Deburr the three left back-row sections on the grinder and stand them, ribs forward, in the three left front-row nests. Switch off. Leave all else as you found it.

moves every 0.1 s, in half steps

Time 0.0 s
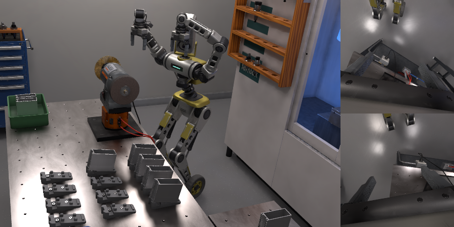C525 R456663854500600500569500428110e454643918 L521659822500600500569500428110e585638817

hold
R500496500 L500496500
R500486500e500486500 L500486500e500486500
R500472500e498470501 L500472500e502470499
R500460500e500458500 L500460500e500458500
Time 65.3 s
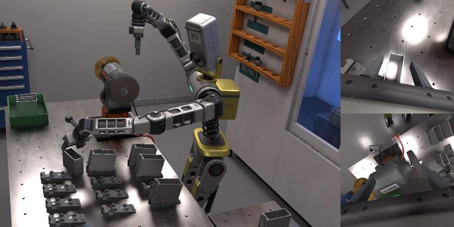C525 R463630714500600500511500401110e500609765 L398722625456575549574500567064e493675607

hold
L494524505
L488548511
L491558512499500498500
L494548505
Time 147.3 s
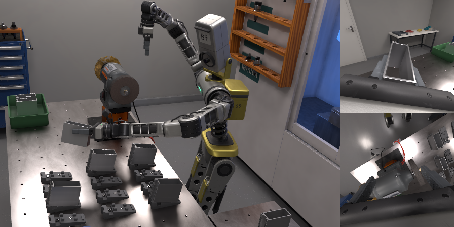C525 R475630715500600500511500401110e512609767 L407692607401510506508523597044e528665583

L480528427517466502500
L480532427518468504500
L482542426518468507500
L483556428514466509500
L485572431512468513500
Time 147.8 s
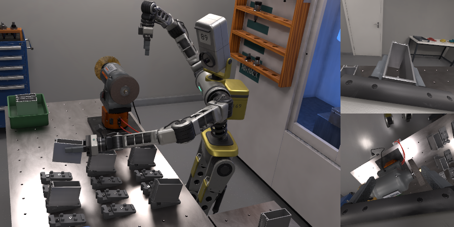C525 R475630715500600500511500401110e512609767 L401704587403505476477507597044e522673588

L486582438511470514500
L484586449507476512500
L481580462503484508500
L482566479
L486550491501498502500
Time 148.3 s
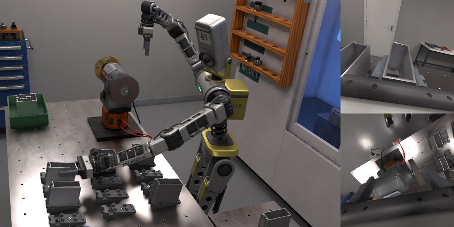C525 R475630715500600500511500401110e512609767 L397723577408500462462500592044e512691603

L493536498
L498526501
L500512500
hold
hold
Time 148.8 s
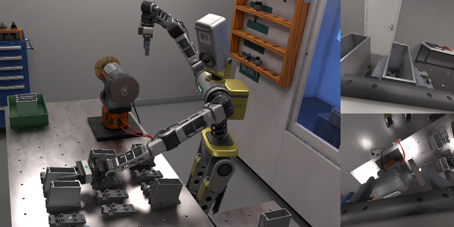C525 R475630715500600500511500401110e512609767 L396729576408499462462500592044e509696610

hold
hold
hold
hold
hold
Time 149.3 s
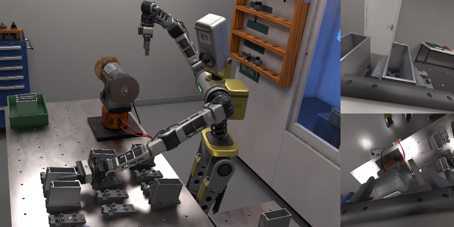C525 R475630715500600500511500401110e512609767 L396729576408500462462500592044e509696610

hold
hold
hold
hold
hold
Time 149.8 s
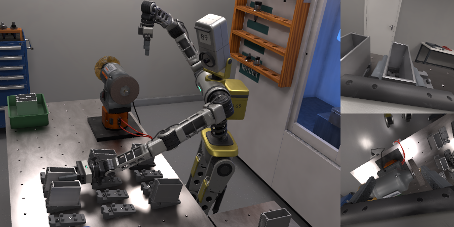C525 R475630715500600500511500401110e512609767 L396729576408499462462500592044e509696610

hold
hold
hold
hold
hold
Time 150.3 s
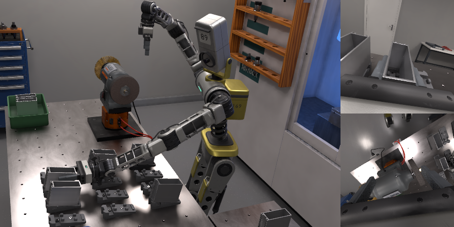C525 R475630715500600500511500401110e512609767 L396729576408499462462500592044e509696610

hold
hold
hold
hold
hold
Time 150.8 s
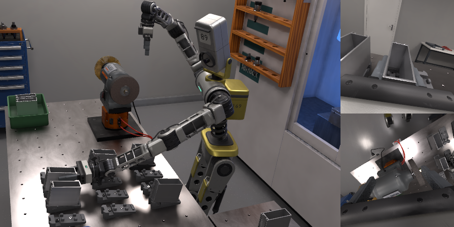C525 R475630715500600500511500401110e512609767 L396729576408499462462500592044e509696610

hold
hold
hold
hold
hold
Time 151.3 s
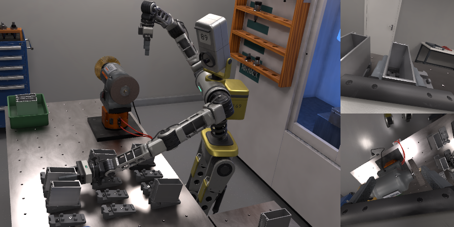C525 R475630715500600500511500401110e512609767 L396729576408499462462500592044e509696610

L500498500500500500522
L500494500
L508480504
L519462508e526460435
L534450509501502502500
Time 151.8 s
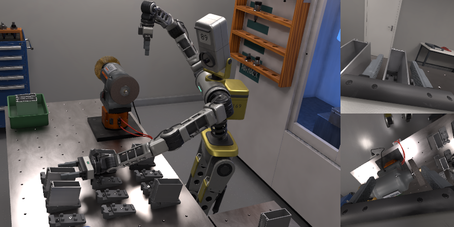C525 R475630715500600500511500401110e512609767 L399723578408499462462499592066e512691603

L554452512504504505500
L571454514506504508500
L589462515507504510500
L602470513510506513500
L610476513511508514500
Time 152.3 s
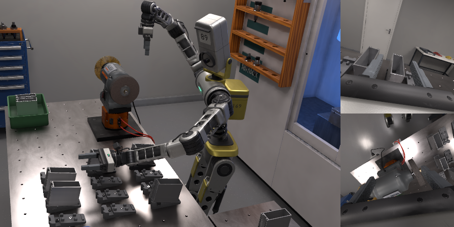C525 R475630715500600500511500401110e512609767 L421713581406495465466490593066e531683583

L612478513511508514500e591478451
L612478513511508514500e588478461
L610476513511508514500e587482469
L610478513511508514500e589480475
L610480517511508514500e584476482
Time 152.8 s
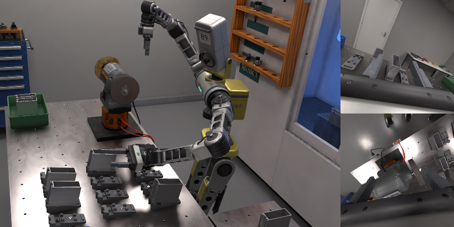C525 R475630715500600500511500401110e512609767 L451707584405487470474477594066e555677572

L608484527508506511500
L603490540
L590504560497500500500
L573516577491496492500
L554528592485492484500
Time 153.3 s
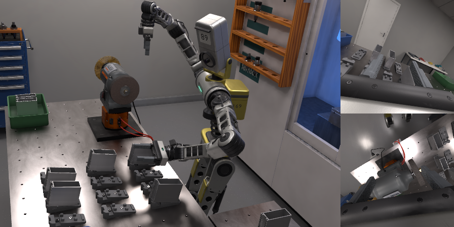C525 R475630715500600500511500401110e512609767 L475707599405487470473478594066e569674571

L537534600483488478500
L528540604482488476500
L524540605480488477500
L513534608485492484500
L501524604492496489500
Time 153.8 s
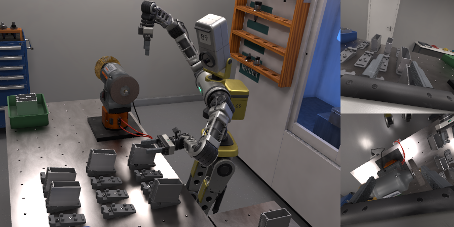C525 R475630715500600500511500401110e512609767 L482717627407500462462499593066e546691578

L493516588e437576560
L493508563e469562548
L497504532e489534526
L498502511500500500500
hold
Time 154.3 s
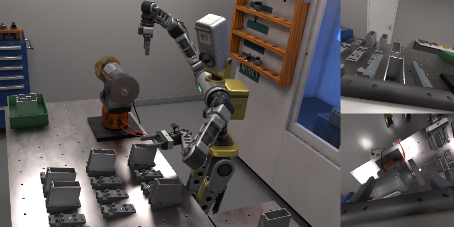C525 R475630715500600500511500401110e512609767 L481718638408501462462500592066e537704589

hold
hold
hold
hold
hold
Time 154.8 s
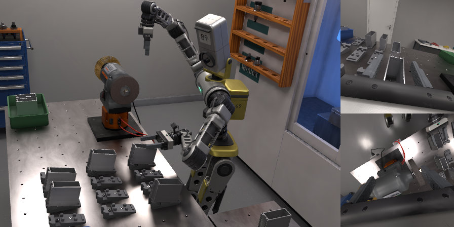C525 R475630715500600500511500401110e512609767 L481718638408501462462500592066e537704589

hold
hold
hold
hold
hold
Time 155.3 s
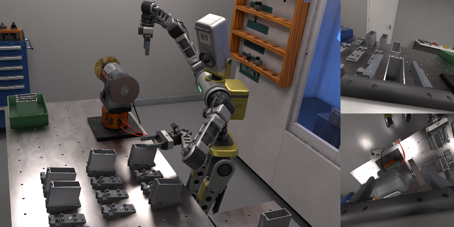C525 R475630715500600500511500401110e512609767 L481718638408501462462500592066e537704589

L496524498e517518502
L492548496e532532506
L492554496e533534508
L493544498e526526508
L496526498e516516505
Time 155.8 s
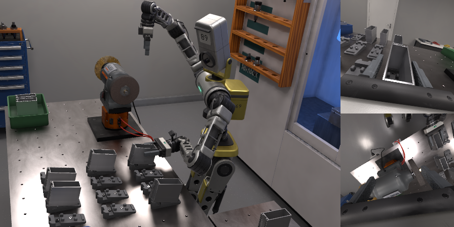C525 R475630715500600500511500401110e512609767 L479729638408501461461500592066e543710590

L499510498
L500502500
hold
hold
hold
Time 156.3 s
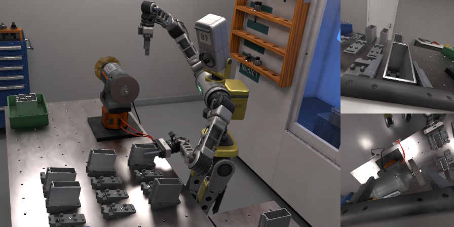C525 R475630715500600500511500401110e512609767 L479730637408501462462500592066e544711590

hold
hold
hold
hold
hold
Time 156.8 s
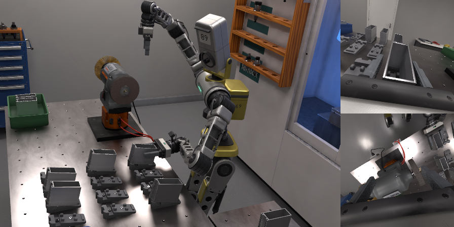C525 R475630715500600500511500401110e512609767 L479729638408501462462500592066e544711590

hold
hold
hold
hold
hold
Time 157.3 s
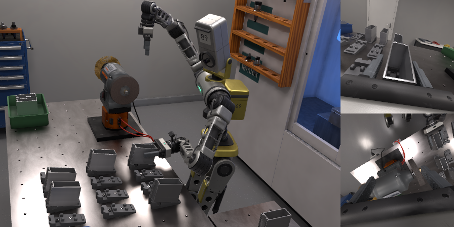C525 R475630715500600500511500401110e512609767 L479729637408501462462500592066e544711590

hold
hold
hold
hold
hold
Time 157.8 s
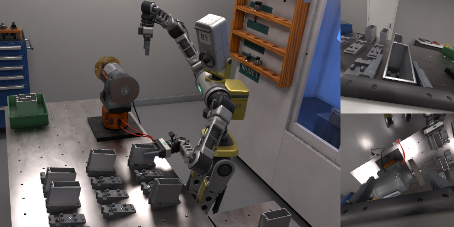C525 R475630715500600500511500401110e512609767 L479729637408501462462500592066e544711590

hold
hold
L500500500500500500460
L500500500501500502460
L500500500501500502460
